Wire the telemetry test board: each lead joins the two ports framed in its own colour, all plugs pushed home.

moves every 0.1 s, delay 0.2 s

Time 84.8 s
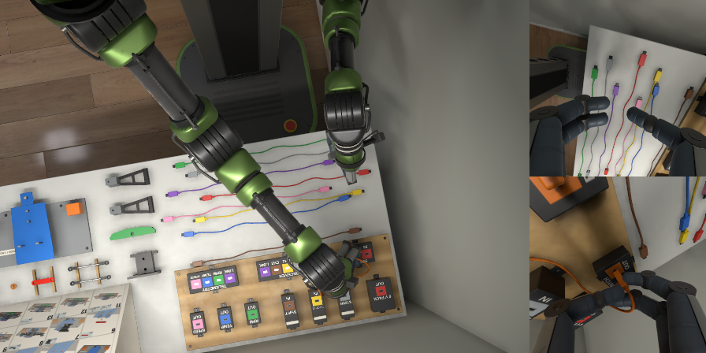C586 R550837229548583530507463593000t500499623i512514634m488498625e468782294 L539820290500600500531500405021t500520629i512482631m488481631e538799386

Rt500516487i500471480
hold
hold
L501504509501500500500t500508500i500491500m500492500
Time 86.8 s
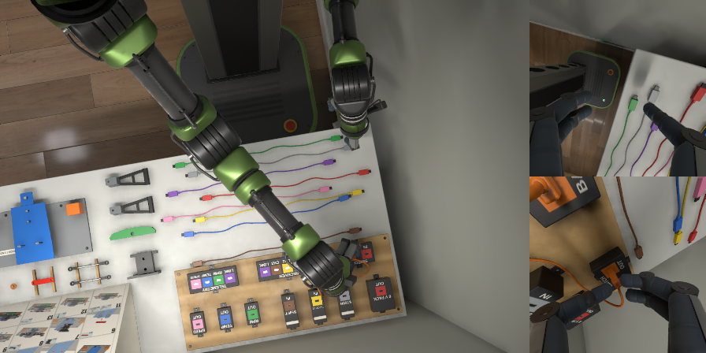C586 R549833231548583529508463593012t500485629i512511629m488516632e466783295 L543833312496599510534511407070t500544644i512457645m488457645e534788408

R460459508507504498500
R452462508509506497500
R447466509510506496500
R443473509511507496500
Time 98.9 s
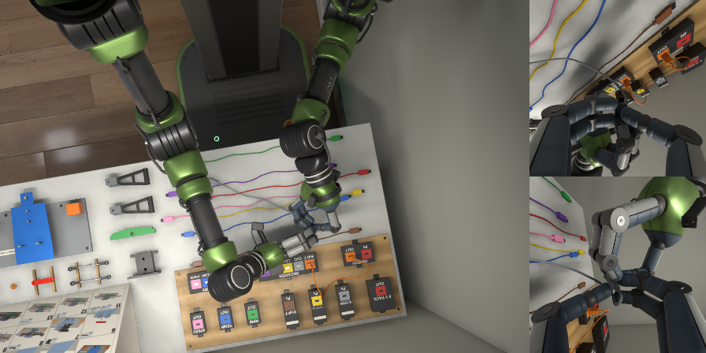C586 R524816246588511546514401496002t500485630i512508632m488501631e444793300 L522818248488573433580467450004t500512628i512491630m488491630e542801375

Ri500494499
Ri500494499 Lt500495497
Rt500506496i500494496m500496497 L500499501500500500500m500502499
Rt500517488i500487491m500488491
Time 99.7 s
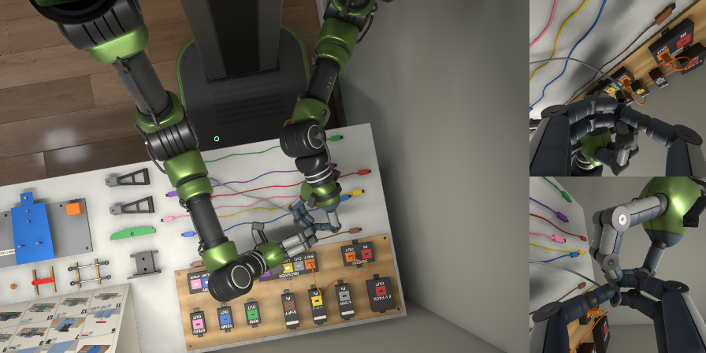C586 R524816246588511546514401496000t500488627i512506630m488495627e444793300 L522818249488573433580467450005t500512628i512491630m488490631e542801375

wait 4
L499499500t500498499i500503499m500502499
L498499499500502499500t500499500i500501500m500501500
L499499499502506495500t500501500i500499500m500499500
L501500499504511491500t500503500i500497500m500497500
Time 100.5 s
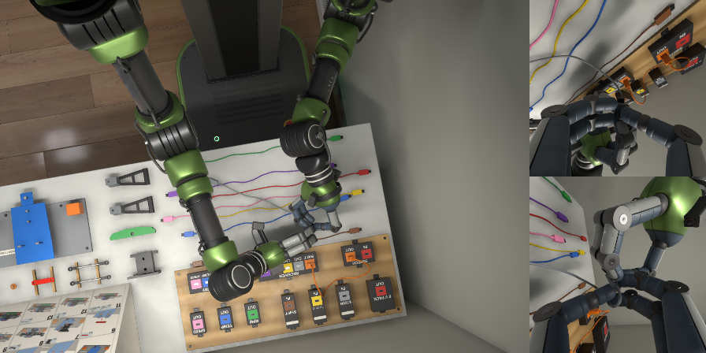C586 R524816247588511546514401496000t500489626i512506630m488493626e444793300 L522818249488573433580467450005t500512628i512491630m488490631e542801375

L503500499506514488500t500505500i500495500m500496499
L505501499507516487500i500495500m500496499
L505501500508516487500t500504501i500496500
L505502501508516487500t500501500m500498500
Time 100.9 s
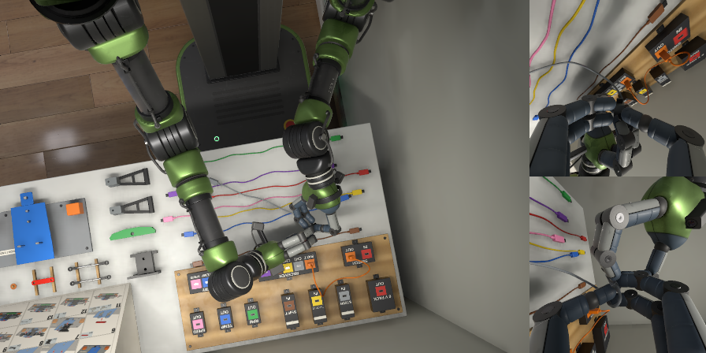C586 R524816246588511546514401496000t500489626i512506630m488493626e444793300 L523818248487577437572463441009t500514628i512488630m488487631e542801374

L504501501507515488500i500497500m500497500
L503501501506513489500t500499500i500499500m500498500
L502500501504509493500t500500501i500499500
L501500501
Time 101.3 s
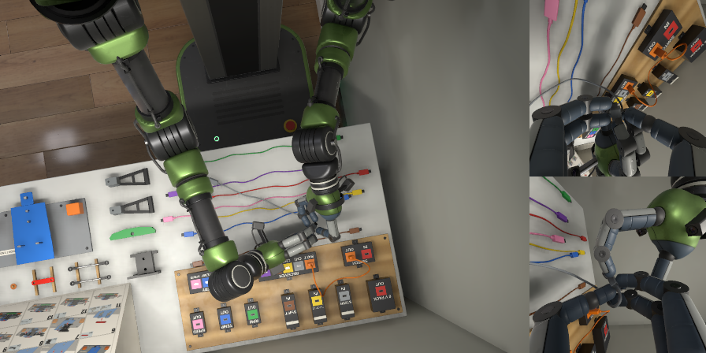C586 R524816247588511546514401496000t500489626i512506630m488493626e444793300 L524819248489584447554460426016t500517628i512484630m488484631e540802372

Lt500501501
Lt500497501i500504500m500504500
Lt500496501m500505500
Lt500495500i500505500m500505500
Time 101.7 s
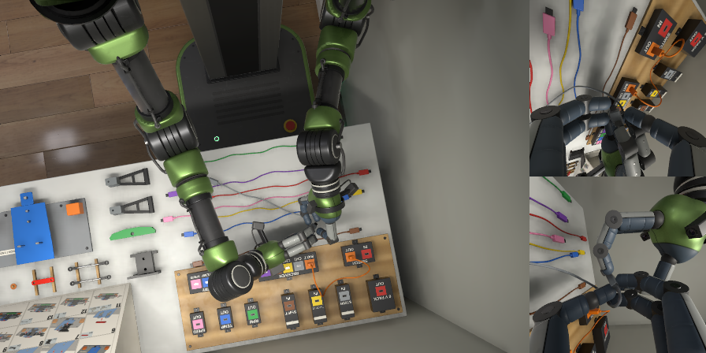C586 R524816247588511546514401496000t500489626i512506630m488493626e444793300 L525819249490586451545460420017t500517629i512483630m488483631e539802371

Lt500496500i500505500m500500499
Lt500495496i500503498m500504497
Rt500519485m500489492 Lt500490492i500507495m500508495
hold
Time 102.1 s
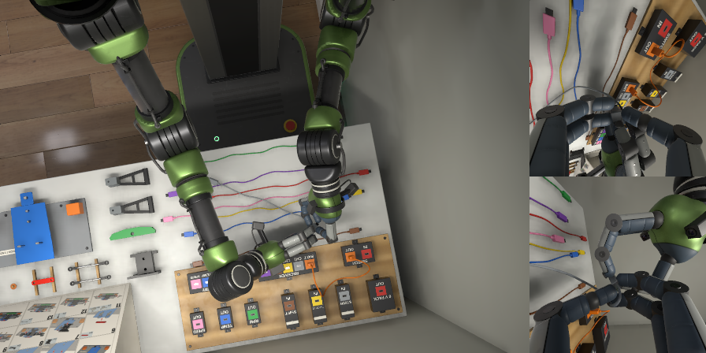C586 R524816247588511546514401496000t500491625i512507632m488493625e444793300 L525819249490586451545460420009t500513630i512488631m488487631e539802371

Lt500492494i500506497m500508496
Lt500492495i500505498m500510494
R500499501 Lt500492497i500507498m500512494
Li500507497
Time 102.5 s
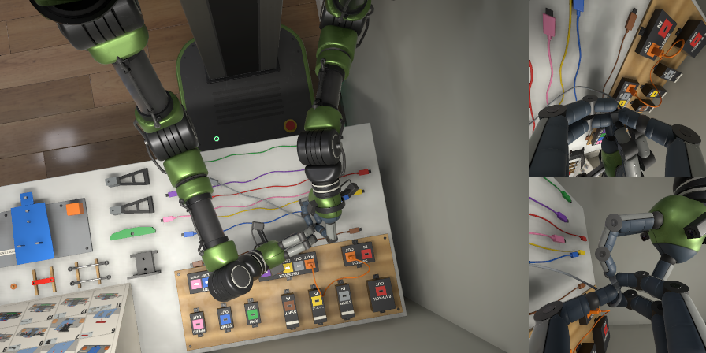C586 R524816247588511546514401496000t500491625i512507632m488493625e444793300 L525819249490586451545460420003t500509625i512491628m488487630e539802371

Lt500492497m500513493
Lt500491495i500508495m500514491
Rt500518487i500480484m500492493 Lt500490494i500509494m500516490
Rt500509495i500490491m500503500 Lt500491496i500508496m500515491
Rt500498502i500503497m500517504
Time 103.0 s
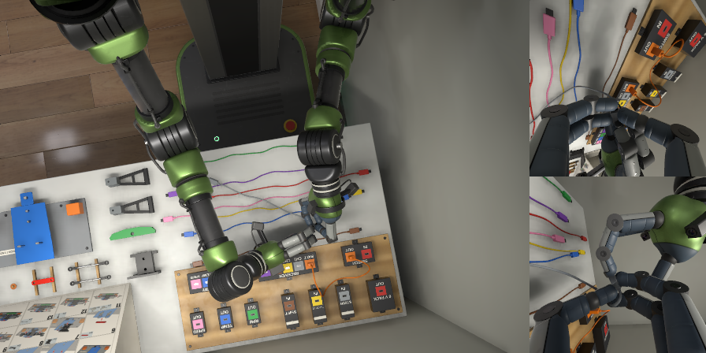C586 R524816246588511546514401496000t500491625i512507632m488493625e444793300 L525819249490586451545460420002t500508626i512491629m488487631e539802371

Rt500494505i500508499m500519505 Lt500493497i500507496
Rt500492505i500509499m500518505 Lt500493497i500506496m500514491
Rt500493505 Lt500496499i500504497m500512493
Rt500495503i500503500m500505501 Lt500499501i500502498m500510493
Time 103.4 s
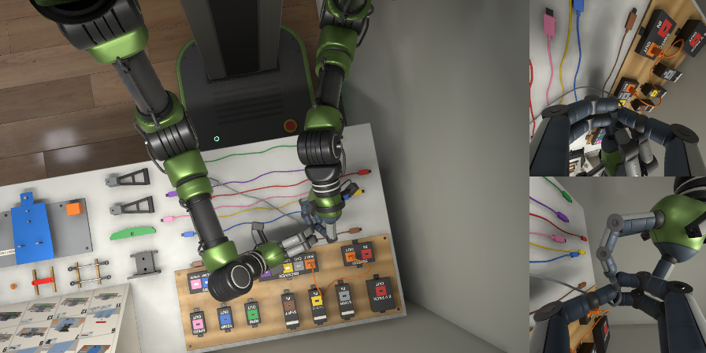C586 R524816246588511546514401496000t500489626i512509630m488504628e444793300 L525819249490586451545460420002t500508626i512492630m488487631e539802371

Rt500499500 Li500501499m500509494
Rt500501499i500499500 Lt500499501
Rt500502498 Lt500499500i500500499m500507495
Rt500502499 Li500499500m500503499
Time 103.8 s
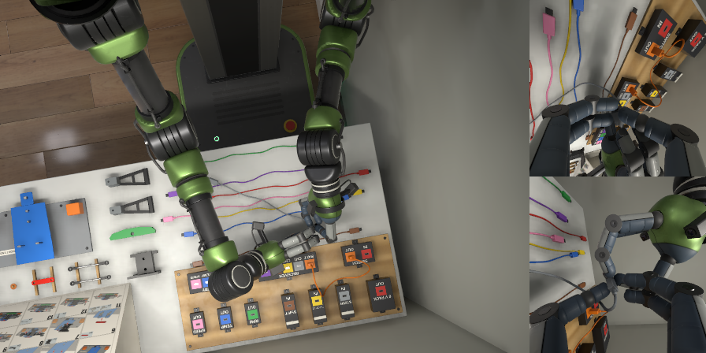C586 R524816247588511546514401496016t500482631i512516630m488514631e444793300 L525819249490586451545460420003t500510628i512492630m488488630e539802371

Lm500501501
Li500499501m500500502
hold
Lt500498499
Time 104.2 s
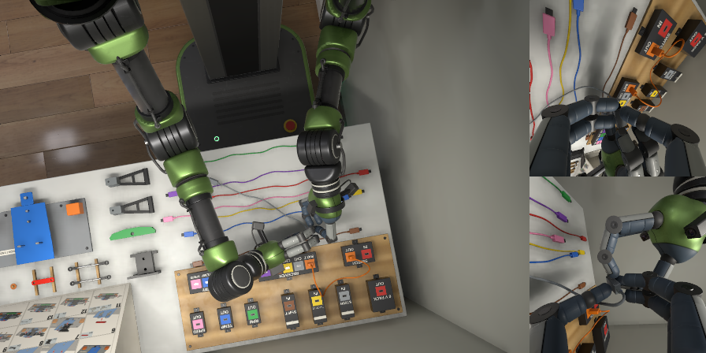C586 R524816247588511546514401496014t500484629i512515630m488515631e444793300 L525819249490586451545460420003t500511630i512492629m488491628e539802371

hold
R500499501500501500500
R500499501499503502500
R500499501499506503500t500501500
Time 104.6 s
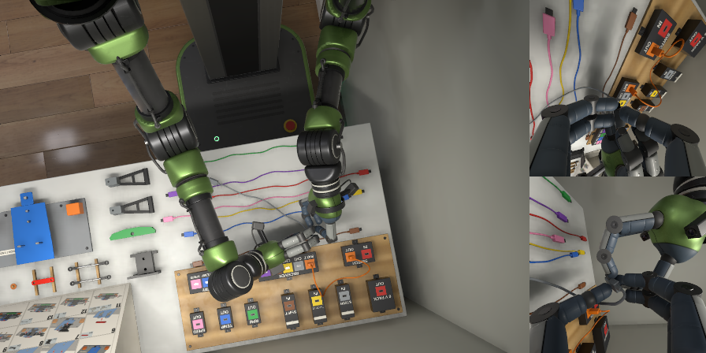C586 R524816246588511546514401496013t500484629i512515630m488515631e444793300 L525819249490586451545460420003t500511629i512491630m488490630e539802371

R500499501499508505500
R500499501499510506500
R500498500499510507500
R500498500499511507500
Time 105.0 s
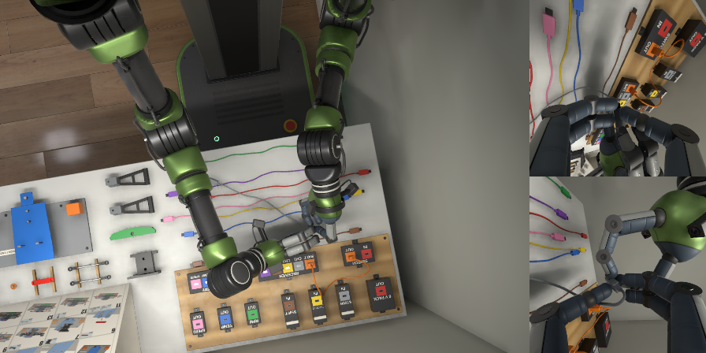C586 R524816246590513542516401496013t500484629i512515630m488515631e443795303 L525819248490586451545460420003t500511629i512491630m488490630e539802371

R500498500499511507500
R500499500499511507500
R500499500498511507500
R500499501498511507500
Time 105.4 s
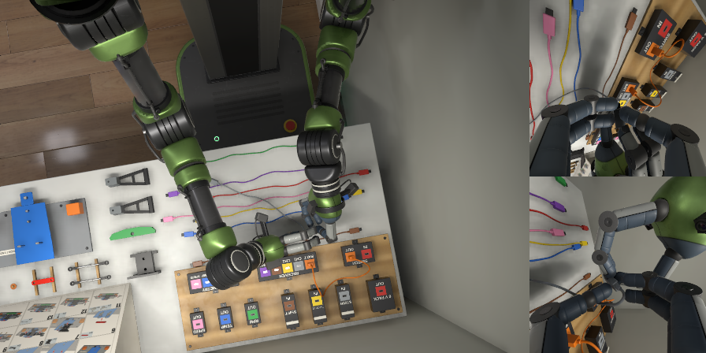C586 R525816246593521531524403495013t500485630i512515630m488515631e442797307 L525819249490586451545460420003t500511629i512491630m488490630e539802371

R500499501499511507500
R500499500499510507500
R500499500499508506500
R500499501499505504500
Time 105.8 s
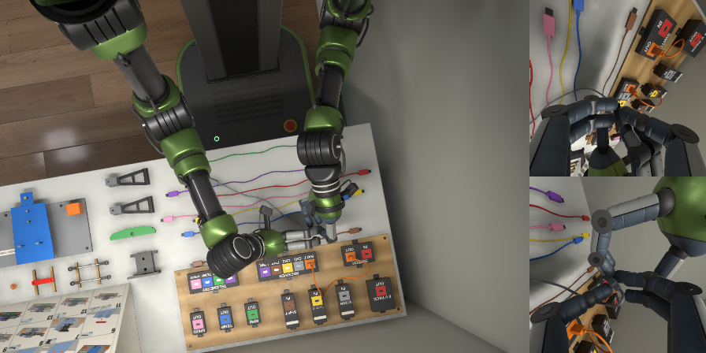C586 R525816245594530516532405493013t500485629i512515630m488515631e441798312 L525819249490586451545460420003t500511629i512491630m488490630e539802371

hold
hold
Rt500499500
Rt500504500i500496501m500496500
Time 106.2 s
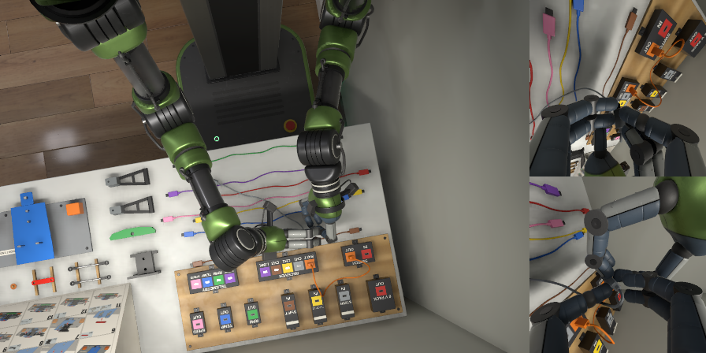C586 R525816245593536509537407491013t500485629i512515630m488515631e441799314 L525819249490586451545460420003t500511629i512491630m488490630e539802371

Rt500505500m500495500
Ri500495500m500495500
Rt500499500i500495500m500495500
Ri500495500m500495500
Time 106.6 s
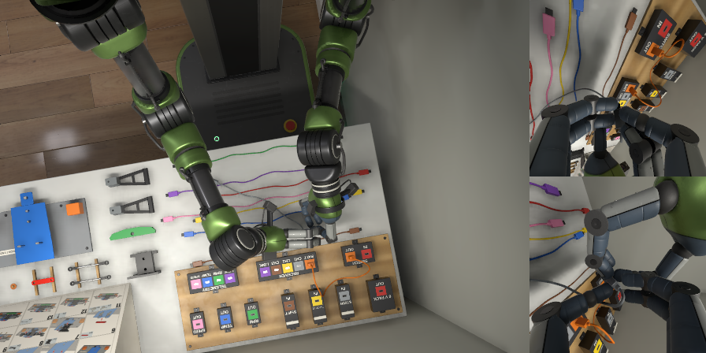C586 R525816245593536509537407491009t500486630i512513631m488512631e441799314 L525819249490586451545460420003t500511629i512491630m488490630e539802371

Ri500495500m500495500 Lm500502499
Ri500495500m500495500
Ri500494500m500495500
Ri500500499m500495500
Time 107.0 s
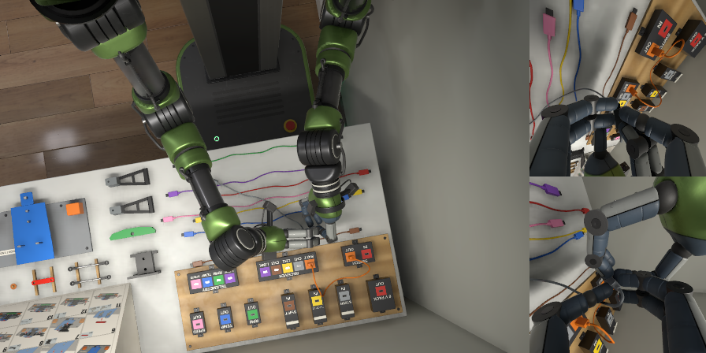C586 R525816245593536509536407491005t500485630i512508631m488507631e441799314 L525819249490586451545460420003t500511629i512491630m488490630e539802371

Rt500512493i500492495m500493495
Rt500522484i500485489m500487490
Rt500527476i500479484m500483485
Rt500524478i500479485m500486489
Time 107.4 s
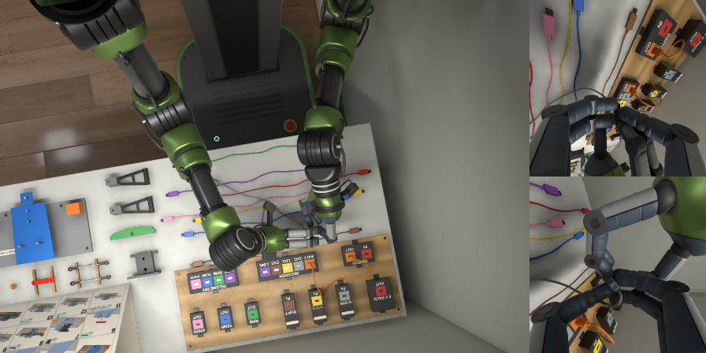C586 R525816245593536509537407491001t500486630i512506631m488501630e441799314 L525819249490586451545460420003t500511629i512491630m488490630e539802371

Rt500523480m500489491 Lt500497499m500502500
Rt500522482 Li500501500
Lt500496498i500501499m500503499
hold
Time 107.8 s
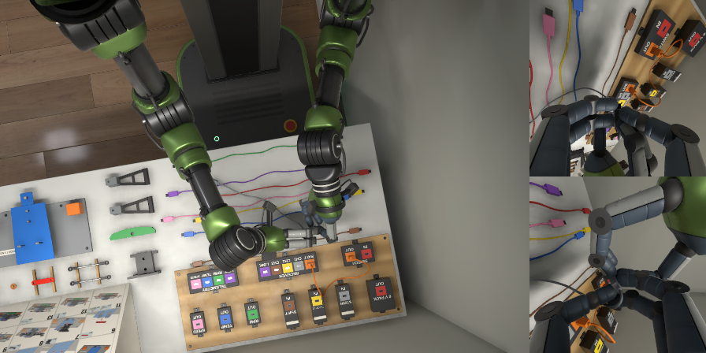C586 R524817245593536509537407491000t500490626i512507631m488494625e441799314 L525819249490586451545460420003t500511629i512491630m488490630e539802371

hold
L500499501m500503499
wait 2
L499500501
L500499501
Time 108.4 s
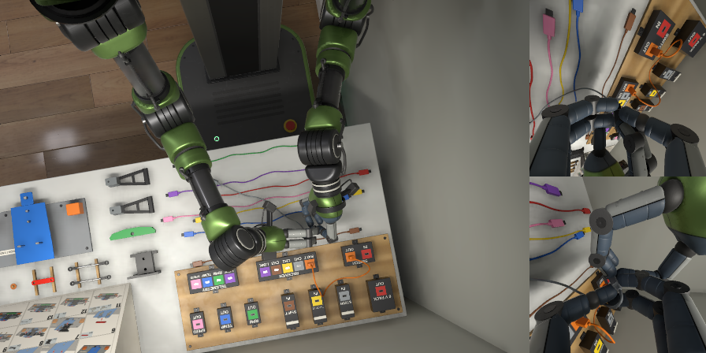C586 R525817245593536509537407491000t500491626i512507631m488494625e441799314 L525818249490586451545460420002t500510629i512492629m488489630e539802371

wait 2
L499500501
hold
Rt500519485i500479485m500492494 Lt500498499m500502499
Rt500518487i500480487m500493495 Lt500499500m500501500
Rt500520485i500478485m500492494 Lt500502500i500498500m500498500
Rt500522482i500477483m500490492 Lt500503500i500497500m500497500
Lt500505500i500495500m500495500
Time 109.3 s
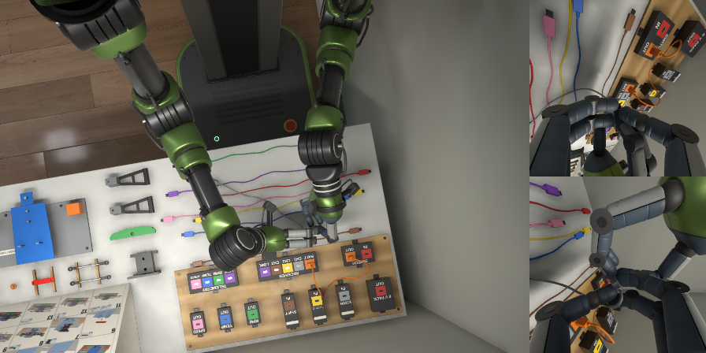C586 R525816245593536509537407491000t500491626i512507631m488494625e441799314 L526818249490586451545460420002t500510629i512492629m488489630e539802371

Lt500508500i500492500m500493500
Lt500509500i500493501m500495500
Rt500519485i500478485m500492494 Lt500508500
Rt500516488i500481487m500494496 Lt500503500i500497501
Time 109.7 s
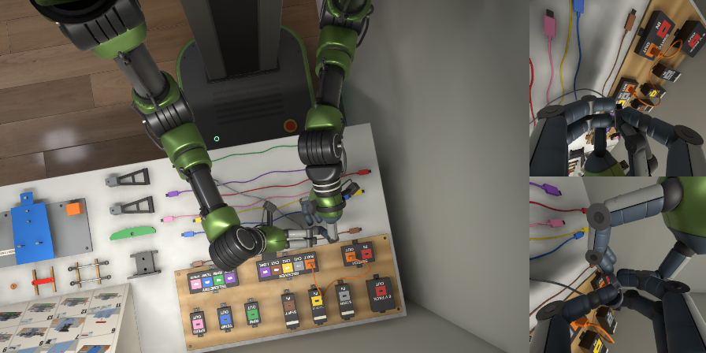C586 R525816245593536509536407491000t500491626i512507632m488494625e441799314 L525818249490586451545460420011t500515629i512488629m488485630e539802371

Rt500513492i500483490m500497498 Lt500499500i500498501
Rt500510494i500486492m500499499
Rt500510494m500499499
L499500501
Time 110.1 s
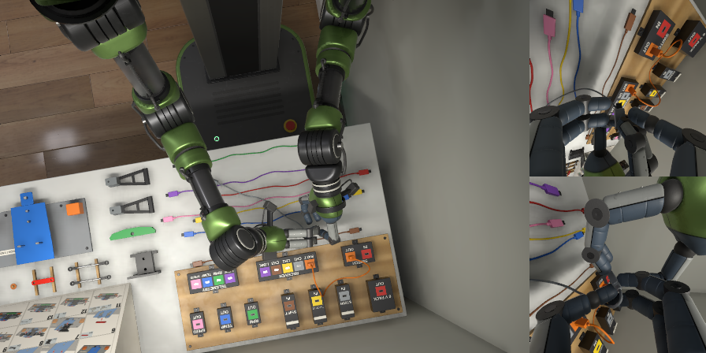C586 R525816245593536509537407491000t500491627i512507632m488494626e441799314 L525818249490586451545460420021t500521629i512483630m488482630e539802371

L499502500
R499500501499496499500 L498503500498501500500
R500500501497489497500 L499502500495501501500
R500499500496483495500 L500502499492502501500
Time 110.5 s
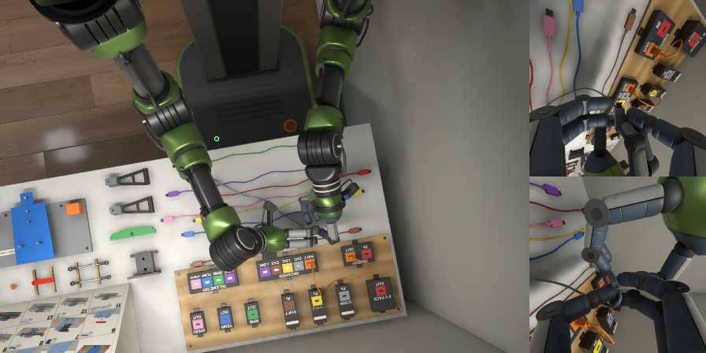C586 R525816245593536509537407491000t500491627i512507632m488496626e441799314 L525819249490586451545460420020t500519629i512482630m488482630e539802371

R500499500495480494500 L500502499490502502500
R500499501495479494500 L500502498489502502500
R501499501494478494500 L500502499489502502500
R501499501494478494500 L500501499490503502500
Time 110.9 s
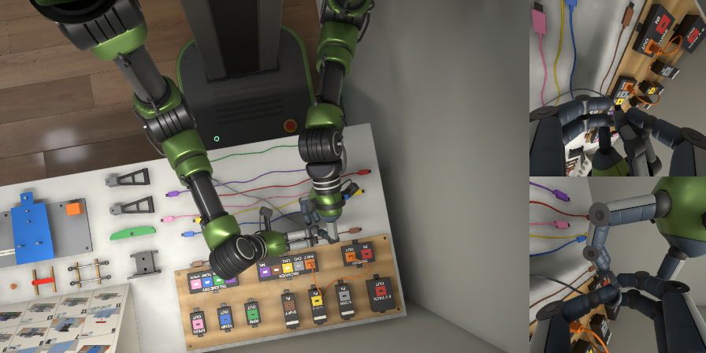C586 R525816245592532522533406500000t500491627i512507632m488496626e442797309 L525820248488583445544455423020t500519629i512482630m488482630e540801375

R501499501494479494500 L500501500490503502500
R501499501496483495500 L500501500492502502500
R500499501497489497500 L499501500494501501500
hold
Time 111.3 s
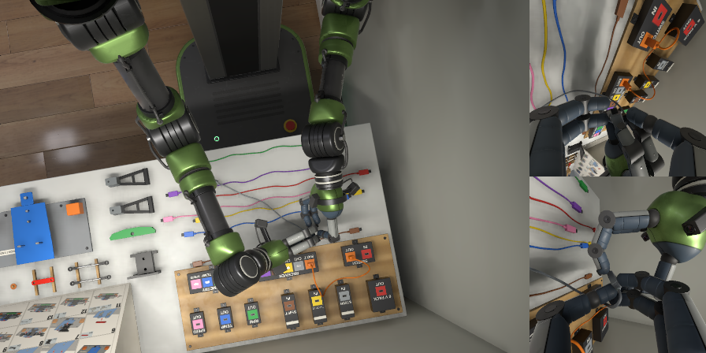C586 R525816246586528543524404514000t500491627i512507632m488496626e445794302 L525820247484575436543447427020t500519629i512482630m488482630e540800380

hold
hold
hold
L501499501502500498500
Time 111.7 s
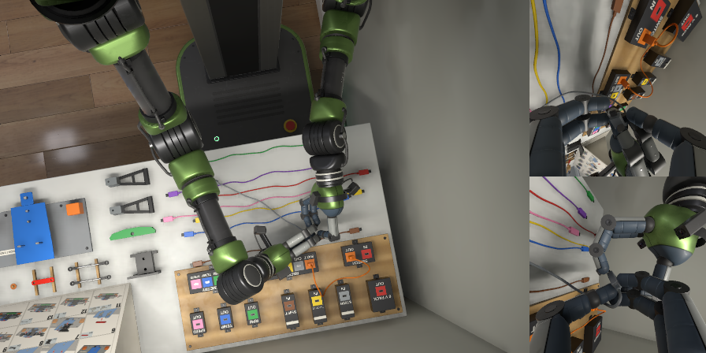C586 R525816246582527551520404518000t500491627i512507632m488496626e446792299 L525820247483572432543444430020t500519629i512482630m488482630e541800382

L501498502504500496500t500497500i500504500m500504500
L501498502504500496500t500496500m500505500
L500499502503500497500i500505500
Lt500496500i500505500m500505500
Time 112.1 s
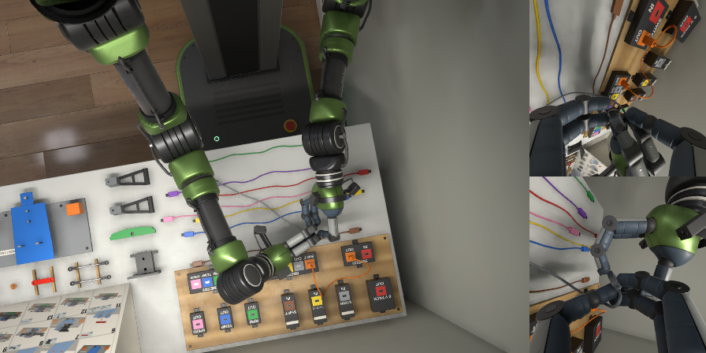C586 R525816246582527551520404518000t500491627i512507632m488496626e446792299 L525820247485574434542444428018t500518629i512484630m488483630e540800381

Lt500496500i500505500m500499500
Lt500496501
Lt500499499i500501499m500502499
Lt500493495i500506497m500509496
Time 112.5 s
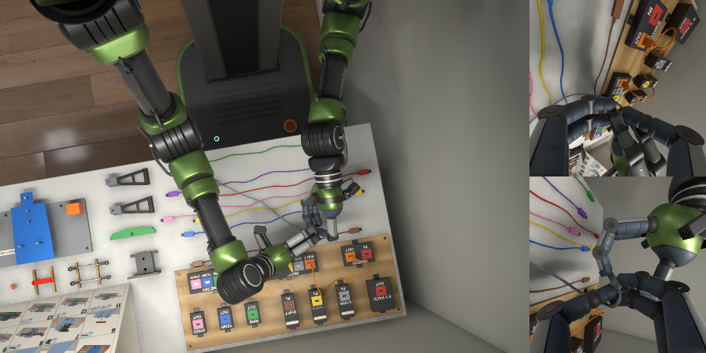C586 R525816246582527551520404518000t500491627i512507632m488496626e446792299 L526820247486575436541445427009t500513629i512489630m488486631e541800380

Lt500488491i500509495m500514494
Lt500490493i500508496m500512495
Lt500492496i500504498
Lt500494497i500500501
